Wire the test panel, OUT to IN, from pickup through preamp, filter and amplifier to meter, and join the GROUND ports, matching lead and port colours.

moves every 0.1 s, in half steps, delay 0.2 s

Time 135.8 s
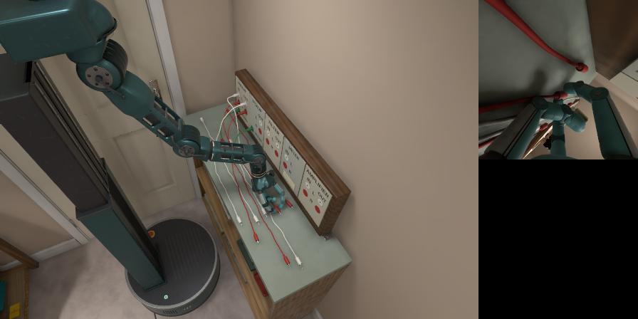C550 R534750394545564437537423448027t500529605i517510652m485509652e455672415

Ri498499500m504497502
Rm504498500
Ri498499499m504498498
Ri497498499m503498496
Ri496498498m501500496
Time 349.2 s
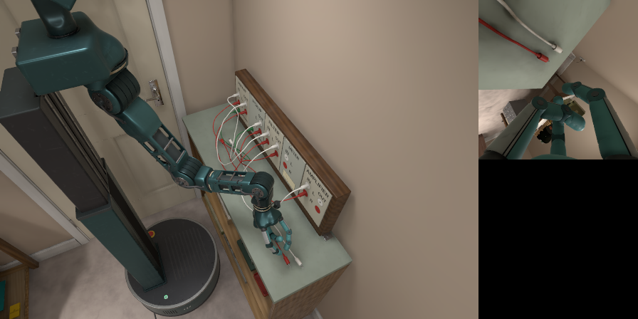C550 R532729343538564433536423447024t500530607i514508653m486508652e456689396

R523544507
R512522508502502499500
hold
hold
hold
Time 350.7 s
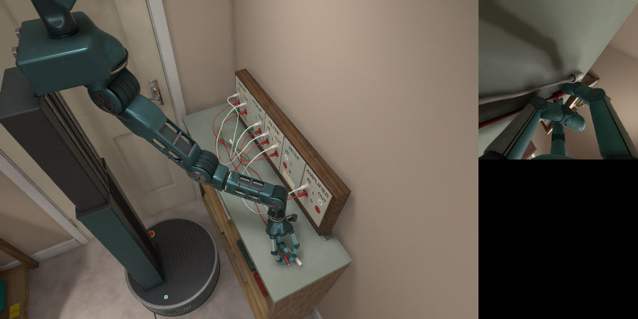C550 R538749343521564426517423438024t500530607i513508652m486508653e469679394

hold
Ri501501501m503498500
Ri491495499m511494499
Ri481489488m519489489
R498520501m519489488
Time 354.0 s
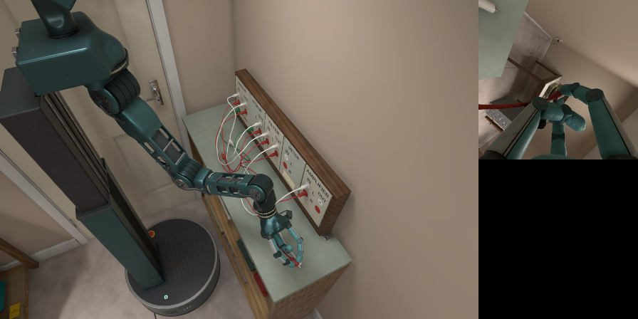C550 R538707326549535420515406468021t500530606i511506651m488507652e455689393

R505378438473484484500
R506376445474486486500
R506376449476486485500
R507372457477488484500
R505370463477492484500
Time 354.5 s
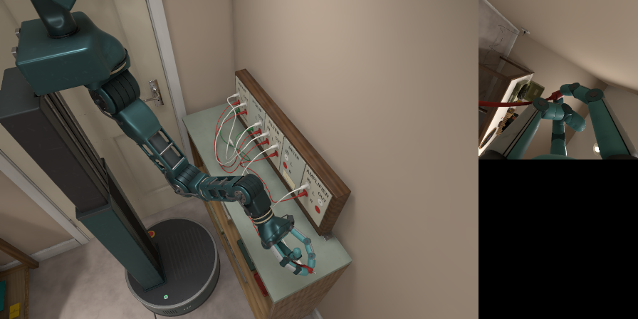C550 R540675310563509423505400492021t500530606i511506651m488507652e456686385

R507368471479494483500
R508366479481496482500
R507370486481496482500
R506376489482498484500
R504388489484498485500
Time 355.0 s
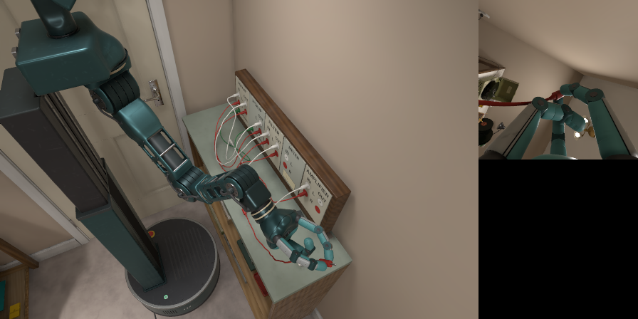C550 R542641302568486428490401510021t500530606i511506651m488507652e462678375

R503400492487498486500
R504414494488498488500
R502424495489500490500
R503434497490500492500
R503442497491500491500
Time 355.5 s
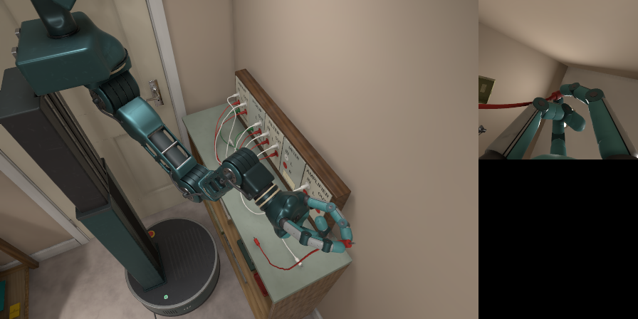C550 R543614300567469432478405522021t500530606i511506651m488507652e468668369

R501446497491500491500
R501446497492500493500
R501450497492500493500
R502458499493500494500
R500478500497500497500
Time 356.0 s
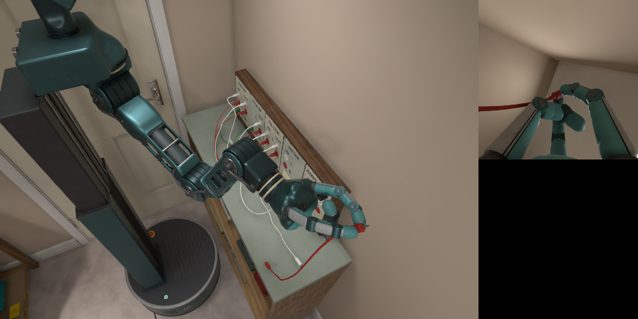C550 R543599299564459435472409530021t500530606i511506651m488507652e472661366

hold
R500500500
hold
hold
R494500520499498498500
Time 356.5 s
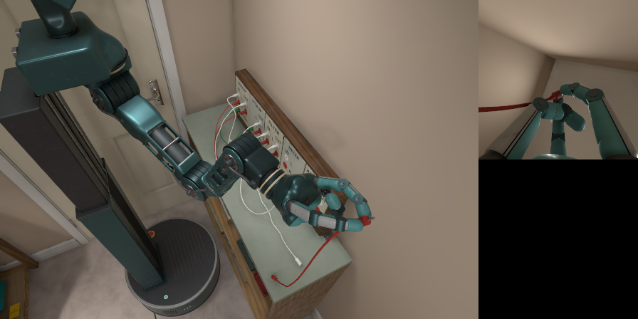C550 R543594299563456436470410532021t500530606i511506651m488507652e473658365

R484498542498498496500
R476496572496496495500
R466494594493494494500
R460498615492494493500
R456500625492494493500
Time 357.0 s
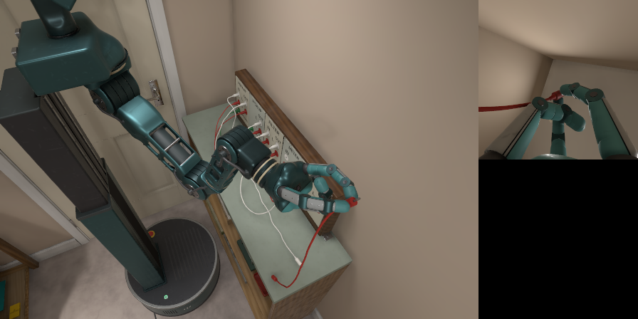C550 R540594309563453438467411533021t500530606i511506651m488507652e472662368

R456510632495494494500
R459520633496496495500
R463532631
R464538630
R464544630498506496500
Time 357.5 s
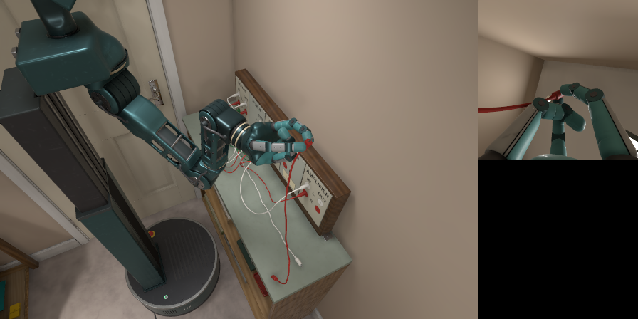C550 R528597345564447444461415535021t500530606i511506651m488507652e470677389

R466548629499512492500
R470556628499514494500
R470564623501512497500
R469572617503504503500
R471578612506496508500
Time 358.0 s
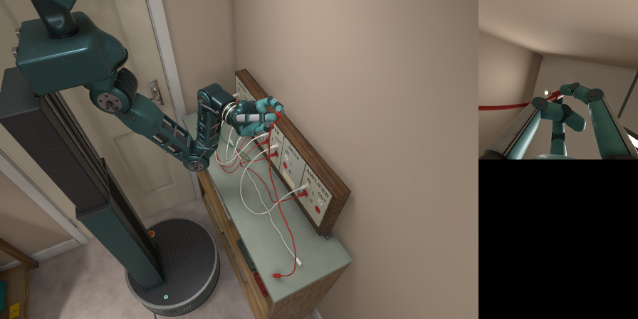C550 R520609374558445439461416538021t500530606i511506651m488507652e461687412

R472584607508488514500
R473588605509486516500
R476596598511490515500
R482606591511496515500
R486614581512498517500
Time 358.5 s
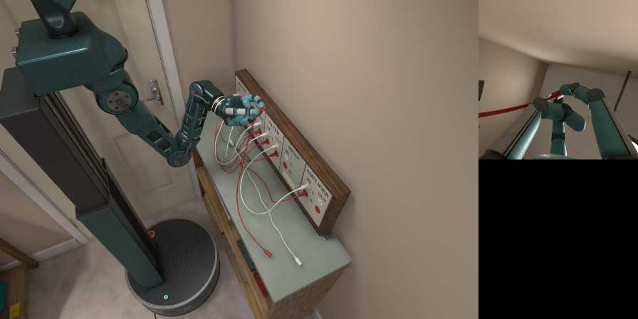C550 R512630402566455440467411530021t500530606i511506651m488507652e440696424

R491620568511496519500
R500626548510490526500
R510630531505482535500
R519626509501472541500
R526620495496466544500
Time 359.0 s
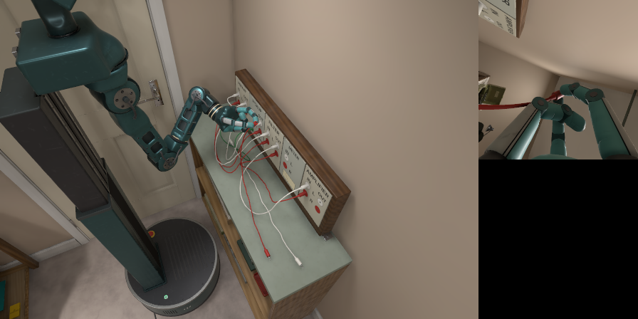C550 R511665420578476442485403520021t500530606i511506651m488507652e425700420

R529614487494464545500
R531610486493462547500
R531602486493462547500
R530590489494462545500
R529576491494464545500
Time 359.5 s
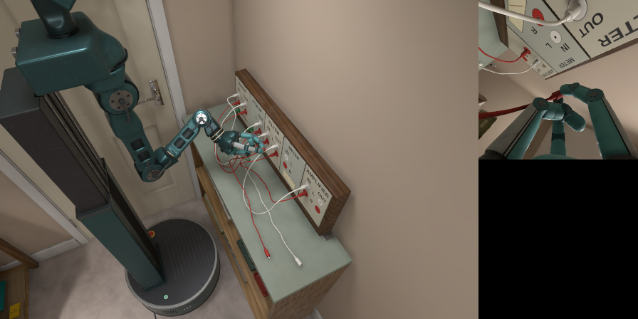C550 R518692419594505467514404525021t500530606i511506651m488507652e416701411

R528562494494464545500
R527550497493462547500
R527542497492464545500
R529536500492466541500
R530532504494472536500
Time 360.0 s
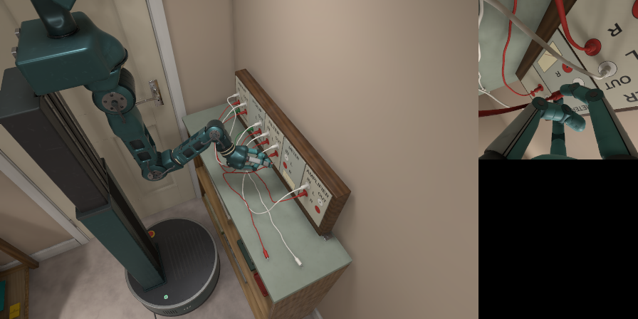C550 R525711418591542497540417539021t500530606i511506651m488507652e420701412

R534524507495480524500
R534518511498490514500
R521510508
R507504506501498502500
hold
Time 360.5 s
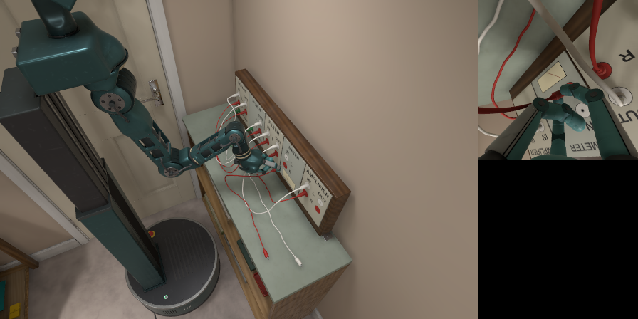C550 R533718420578561510549429550021t500530606i511506651m488507652e436698414

hold
hold
hold
R505500502502504495500
R510500507504508489500
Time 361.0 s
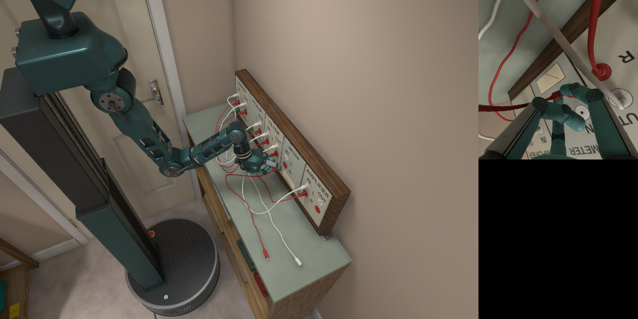C550 R533718420578561511549429550021t500530606i511506651m488507652e437698414

R510500507
R509500505
R511498504
R511500504
R508500503
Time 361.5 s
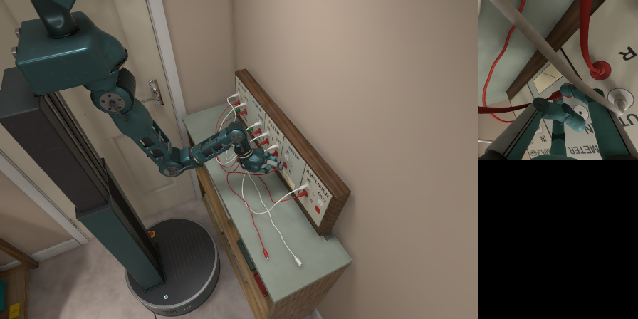C550 R535718421581558509547426547021t500530606i511506651m488507652e437698414

R506500504
hold
hold
hold
R511500504
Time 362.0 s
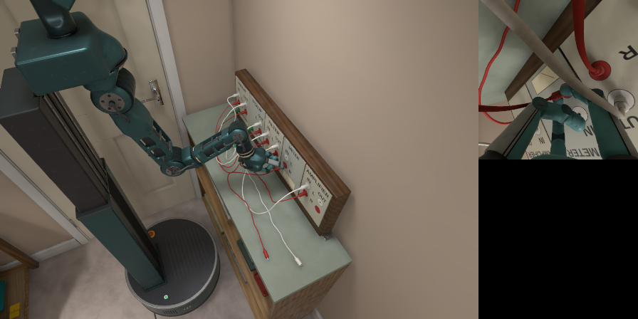C550 R537718422581558509547426547021t500530606i511506651m488507652e438697415

R514498507
R517498508
R516500506
hold
hold
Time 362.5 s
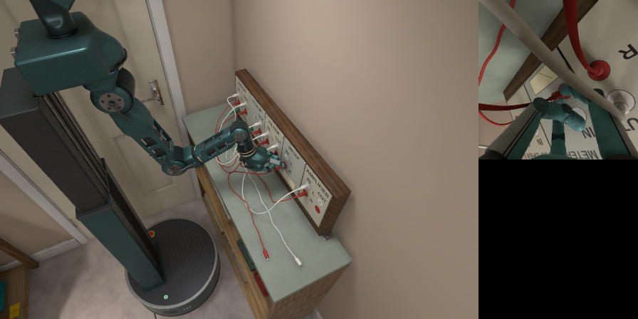C550 R538718422581558509548426547020t500530606i511506651m488507652e440697415

R508500503
R505500502
R504500500
hold
hold
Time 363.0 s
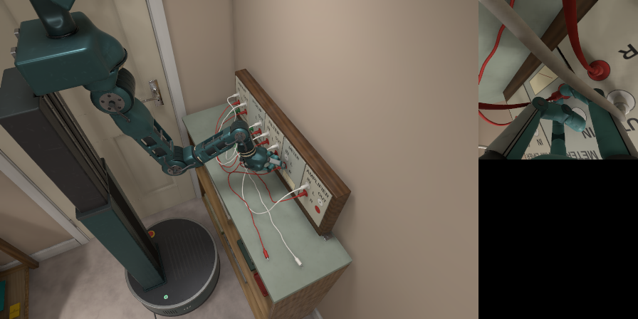C550 R538718422581558509547426547021t500530606i511506651m488507651e439697415

Ri501501499m499501499
Rt500500499i509505498m490506499
Ri509505499
Ri510506498m490506499
Ri503502502m499501501
